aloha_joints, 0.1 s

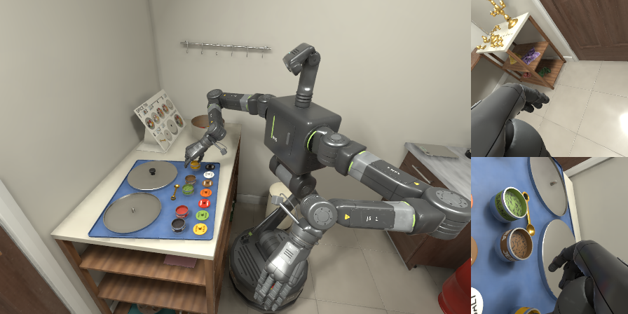R joints 78 61 -98 133 28 -81 56, 406 -257 80, 12 -41 -90, 96 28 0, 42, tips 15 7 124, 15 86 126, 6 44 74, -10 40 66, -21 40 59. L joints 83 97 -82 124 62 -65 53, 378 453 167, 0 0 -100, -94 -34 0, 96, tips 15 12 123, 21 -106 124, 4 -106 125, -13 -107 122, -28 -104 102. Torso joints 328. Base. Camera 620 681 747, -37 -75 -55, -91 41 5
[1.446, 1.693, -1.426, 2.162, 1.087, -1.137, 0.930, 1.00, 0.015, 0.012, 0.123, 0.021, -0.106, 0.124, 0.004, -0.106, 0.125, -0.013, -0.107, 0.122, -0.028, -0.104, 0.102, 1.362, 1.071, -1.702, 2.327, 0.485, -1.416, 0.983, 0.44, 0.015, 0.007, 0.124, 0.015, 0.086, 0.126, 0.006, 0.044, 0.074, -0.010, 0.040, 0.066, -0.021, 0.040, 0.059, 0.328, 0.000, 0.000, 0.000]

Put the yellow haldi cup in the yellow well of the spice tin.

[1.446, 1.694, -1.426, 2.162, 1.087, -1.137, 0.930, 1.00, 0.015, 0.012, 0.123, 0.021, -0.106, 0.124, 0.004, -0.106, 0.125, -0.013, -0.107, 0.122, -0.028, -0.104, 0.102, 1.366, 1.175, -1.716, 2.355, 0.477, -1.254, 0.845, 0.45, 0.015, 0.007, 0.124, 0.015, 0.086, 0.126, 0.006, 0.044, 0.074, -0.010, 0.041, 0.066, -0.022, 0.040, 0.058, 0.328, 0.000, 0.000, 0.000]
